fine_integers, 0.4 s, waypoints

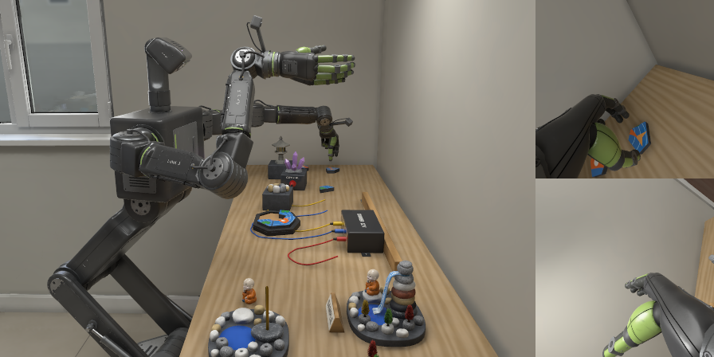R 558 -93 536, 72 67 15, 69 -69 -23, 96, tips 15 -12 123, 21 106 124, 4 106 125, -13 107 122, -28 104 102. L 422 777 77, 2 4 -100, -6 -100 -4, 56, tips 15 -11 125, 24 -82 125, 7 -82 125, -10 -41 66, -21 -39 60. Base. Camera 753 -1347 579, -27 92 -27, 96 28 -1
55825,-9290,53571,-16235,-4289,-17281,9600,1494,-1204,12306,2112,10564,12424,394,10632,12533,-1255,10668,12163,-2814,10436,10223,42199,77655,7677,-31004,883,-230,5603,1483,-1128,12450,2385,-8242,12516,678,-8218,12538,-1009,-4057,6636,-2106,-3921,5964,0,0,0

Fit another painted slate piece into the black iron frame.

55802,-9309,53540,-16215,-4280,-17281,9600,1492,-1200,12307,2113,10562,12425,393,10631,12533,-1256,10666,12164,-2814,10434,10224,41504,78466,4854,-31172,484,175,5598,1487,-1112,12450,2383,-8260,12517,676,-8234,12541,-1012,-4055,6638,-2153,-3904,5886,-7,-15,0
